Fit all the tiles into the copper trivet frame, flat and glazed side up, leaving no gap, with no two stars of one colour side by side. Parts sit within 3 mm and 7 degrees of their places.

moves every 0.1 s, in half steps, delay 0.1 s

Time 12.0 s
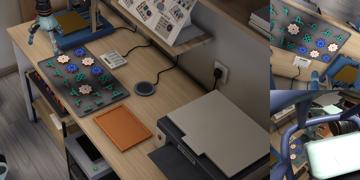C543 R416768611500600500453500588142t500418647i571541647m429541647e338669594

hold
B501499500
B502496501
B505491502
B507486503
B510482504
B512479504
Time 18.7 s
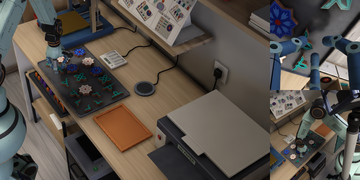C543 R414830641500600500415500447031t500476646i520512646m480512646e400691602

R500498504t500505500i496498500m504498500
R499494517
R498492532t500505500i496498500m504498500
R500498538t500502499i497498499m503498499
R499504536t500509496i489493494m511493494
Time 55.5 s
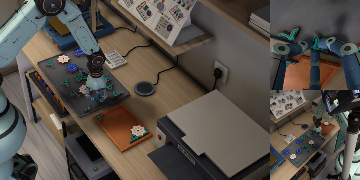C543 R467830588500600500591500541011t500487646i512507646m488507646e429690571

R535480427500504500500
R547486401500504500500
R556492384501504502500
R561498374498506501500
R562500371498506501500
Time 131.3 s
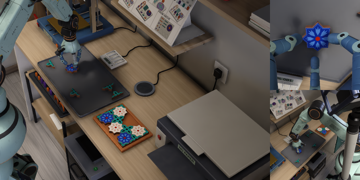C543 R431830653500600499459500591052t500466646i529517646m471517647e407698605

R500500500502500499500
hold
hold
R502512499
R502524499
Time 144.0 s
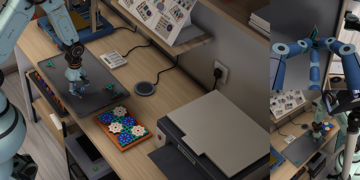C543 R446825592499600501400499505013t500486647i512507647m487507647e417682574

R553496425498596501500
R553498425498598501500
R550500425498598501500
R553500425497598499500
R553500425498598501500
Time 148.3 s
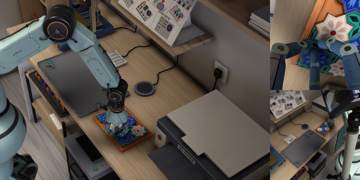C543 R490832539498600503586500551015t500485646i513508646m487507646e442698544

R498486504500498500500t500499501i502501501m499501501
R489484516500488500500
R476484533500476500500t500501500i499499500
R457486559500458500500
R441486580502440499500
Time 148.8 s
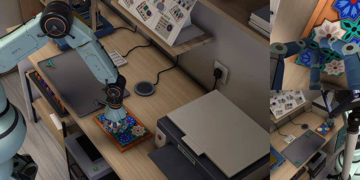C543 R486829544498600502579500562019t500483647i515509647m485509647e437693548

R430488597502428499500
R424492603501424497500
R425496604501422497500
R424498605502420499500
R424498605501422502500
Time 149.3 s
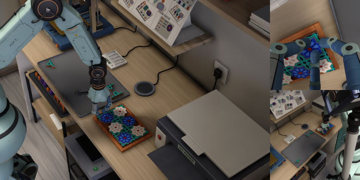C543 R466826571499600501520499598018t500483647i515508647m485509647e427686564

R425498604500424500500
R424500605502422499500
R422500606503420501500
R424500605503422501500
R425500604502424499500
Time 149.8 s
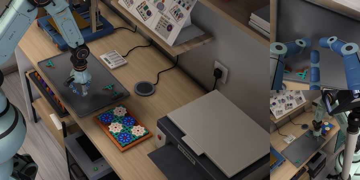C543 R445826600499600501448499586018t500483647i515508647m485509647e416684580

R424502605500422500500
R424502605501422502500
R425502604501422502500
R426502606503422501500
R423504608503422501500
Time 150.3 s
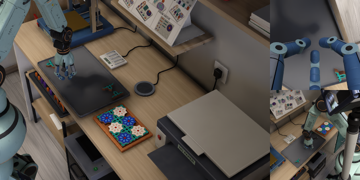C543 R423826628500600500404500527018t500483647i515508647m485509647e403686595

R425506604500424500500
R431508598500428500500
R436510591501434502500
R452512567501450502500
R469514545503468501500
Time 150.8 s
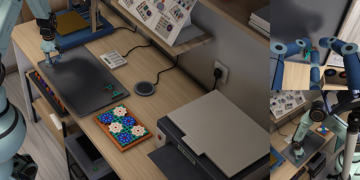C543 R403828654500600499408500461018t500483647i515508647m485509647e393693609

R486508523503484501500
hold
R500500500
hold
R500502500500500500500
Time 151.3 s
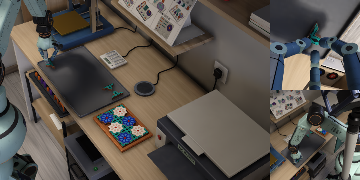C543 R400830658500600500412500452018t500483647i515508647m485509647e392695610

R500514500
R500526500
R500524500
R500512500
hold
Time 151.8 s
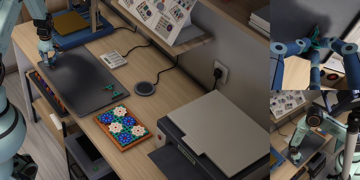C543 R400834658500600500412500452018t500483646i515508647m485509647e392698612

hold
Rt500505500i495497500m505497500
hold
Rt500505500i495497500m505497500
R500502500t500501500i498499499m502499499
Rt500504498i494497497m506497497
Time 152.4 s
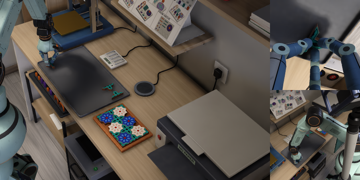C543 R401834658500600500412500452013t500486647i513507648m488507648e392698612

Rt500506497i491495495m509495495
Rt500506497
R500498500
R500492500
R500476500
R500464500
R500474500
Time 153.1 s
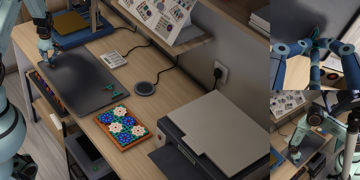C543 R401829658500600500412500452013t500486647i512507648m488507648e392695610

R500492500
hold
hold
R509492485500512500500
R523486465500528500500
R541484440500548500500
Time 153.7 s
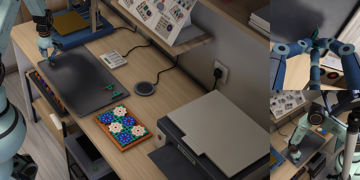C543 R402827656500600500409500458013t500486647i512507648m488507648e393692607

R555484422500564500500
R564488405500576500500
R568494397500582500500
R572496395498584501500
R572498395497584499500
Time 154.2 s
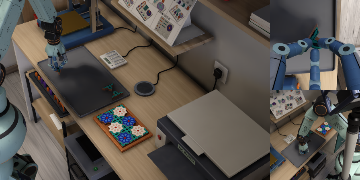C543 R419824632500600501403499523013t500486647i512507648m488507648e403684593

R570498396497584499500
R572500395497584499500
R573500397499584498500
R572500395499584498500
R572500395498584501500
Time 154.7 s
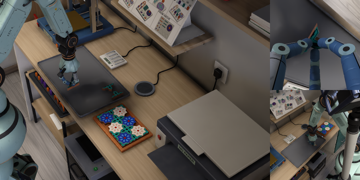C543 R439824604500600501449499586013t500486647i512507648m488507648e414682578

R570500396498584501500
R572500395497584499500
R572502395497584499500
R572504395497584499500
R573506397497582499500
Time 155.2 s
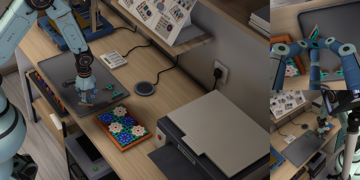C543 R459824575500600501527499596013t500486647i512507648m488507648e424683563

R569510402499578498500
R562514410499572498500
R546516434498554501500
R531516458497534499500
R515510479499518498500
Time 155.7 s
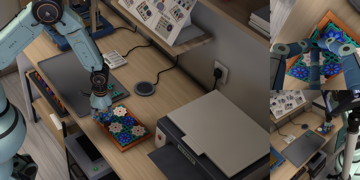C543 R475827553499600501579500562013t500486647i512507648m488507648e433689552

R505502492
hold
hold
R501508502
R501514502
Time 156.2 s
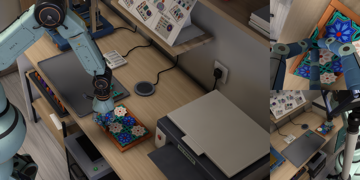C543 R476828551500600501582499558013t500486647i512507648m488507648e434690551

R501512502
R504506502
R508502505
R510500505
R511500507
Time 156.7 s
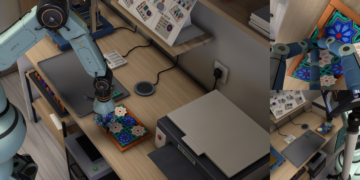C543 R477830552500600501581499558013t500486647i512507648m488507648e436692552

R512500509
R510502508
R508502505
R504504502
R501506502
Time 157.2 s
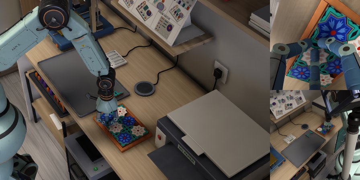C543 R480831554500600501581500558013t500486647i512507648m488507648e437693553

R500508500
R500508500
R500506500
hold
hold
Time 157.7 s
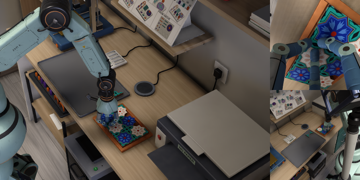C543 R480832554500600501581499558013t500485647i513507648m488507647e437694553

R500500500t500505497i492496496m507496496
Rt500501498i497499497m503499497
R500498500t500497500i502502499m497502499
R500496500t500496500i504503499m496503499
R500492500t500496500i505503500m495503500
R501486502500498500500t500499500i501501500m499501500
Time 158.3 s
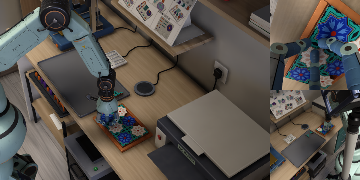C543 R480832554500600501581499558019t500482647i515508646m485508646e437693553

R502480515500486500500t500501500
R505476535500470500500
R510480559500448500500
R514486580500428500500
R516494596500416500500
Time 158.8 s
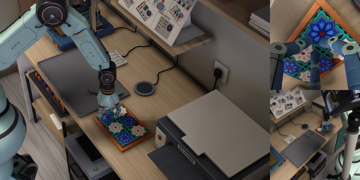C543 R481827563500600501560499580019t500483647i515509646m485509646e434691559

R519498603500408500500
R518500606500406500500
R517502604500406500500
R517506600502412499500
R515510589502422499500
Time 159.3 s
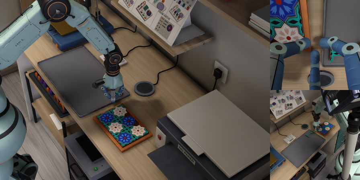C543 R486826592500600500478500598019t500483647i515509646m485509646e434697573

R510516566502440499500
R508518544502460499500
R504512521500480500500
hold
hold
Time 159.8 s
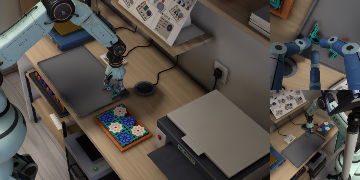C543 R487830605500600500441500581019t500483647i515509646m485509646e435703579

hold
hold
R500514500
R500528500
R500524500
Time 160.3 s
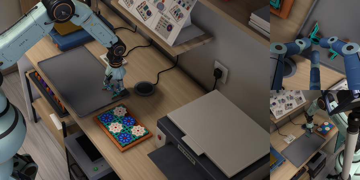C543 R487832605500600500441500581019t500483646i515509646m485509646e436704579

R500512500
R500504500
hold
Rt500505500i497498500m503498500
hold
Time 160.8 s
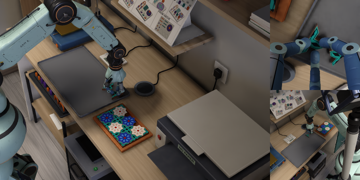C543 R488834605500600500441500581018t500484647i514509646m485508646e437705579

Rt500505500i496498500m503498500
Rt500499500i501500500m504498500
Rt500499500
Rt500503499i498498499m501499499
Rt500506498i493496497m505497497
Rt500508497i492495496m506496496
Rt500507497
R500498500
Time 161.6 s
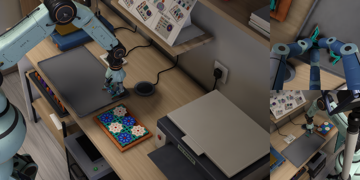C543 R488834605500600500441500581013t500486647i513508647m488507647e437705579

R500490500
R500476500
R500466500
R500474500
hold
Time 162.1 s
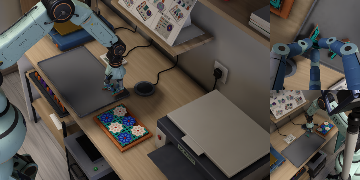C543 R487828605500600500441500581013t500486647i513508647m488507647e435702578

hold
hold
R504494495501516502500
R507488489500534500500
R512486481500556500500
R515486474500576500500
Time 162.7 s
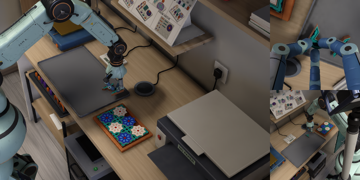C543 R489827603500600500456500590013t500486647i513508647m488507647e435701577

R518488468500590500500
R519492465500596500500
R520496464500598500500
R520496464500600500500
R519498465500602500500
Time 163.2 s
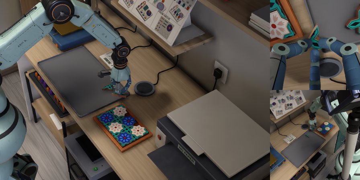C543 R494824594500600500541500591013t500486647i513508647m488507647e437700571

R520500464499600498500
R520500464500598500500
R520498464500600500500
R520500467500600500500
R519500465500602500500
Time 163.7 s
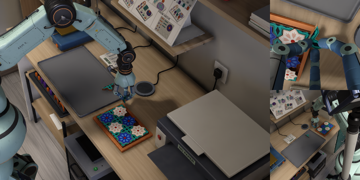C543 R499824585500600500598500520013t500486647i513508647m488507647e439701566

R519500465500602500500
R520500464499600498500
R521500466499600498500
R519500465500598500500
R520500464502600499500
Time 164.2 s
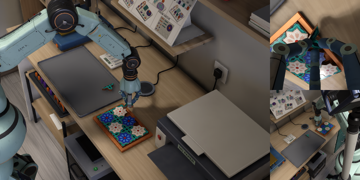C543 R505824575501600500572499431013t500486647i513508647m488507647e442703562

R521500466502600499500
R519502465500600500500
R519504465500598500500
R521506466500600500500
R521506466500598500500
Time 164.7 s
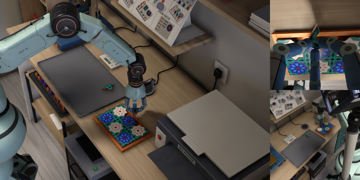C543 R511825566501600501486501401013t500486647i513508647m488507647e445706557

R518508468499594498500
R514512470499586498500
R511514477500564500500
R509514485500542500500
R505508492499522498500
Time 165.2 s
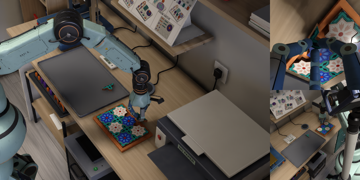C543 R515828558501600500422501437013t500486647i513508647m488507647e448710553

hold
hold
hold
R500506500
R500512500502500499500
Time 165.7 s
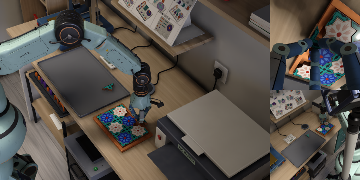C543 R515828557502600500419501442013t500486647i513508647m488507647e448710553

R497512499
R496508498
R493504497
R490500495
R488498491
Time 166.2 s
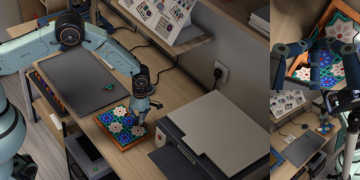C543 R514831557502600500419502442013t500486647i513508647m488507647e448710553

R488500491
R490502492
R492502495
R496504498
R497508499
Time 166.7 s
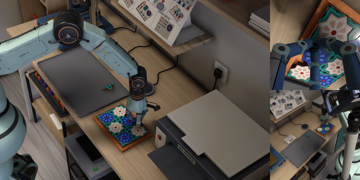C543 R512831555502600500419502442013t500486647i513508647m488507647e447708552

R500508500
R500508500
hold
R500502500
hold
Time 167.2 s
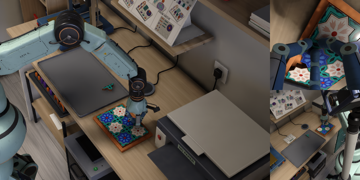C543 R512833555502600500419502442013t500486647i513508647m488507647e448709552

hold
R500500500t500506497i493496497m506497497
Rt500502498i497498498m502499498
R500498500t500497499i501501499m497502499
R500496500t500495500i503502500m496502500
R500490500m495503501
R498486504500498500500t500499501i501500501m499501501
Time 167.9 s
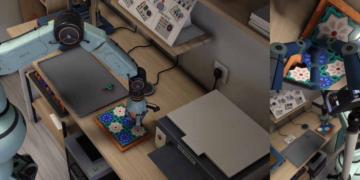C543 R512831555502600500419502442020t500482647i515509646m485509646e448709552

R490480518500486500500t500501500
R480478540500470500500
R466480570498448501500
R452486597498428501500
R442492615498414501500
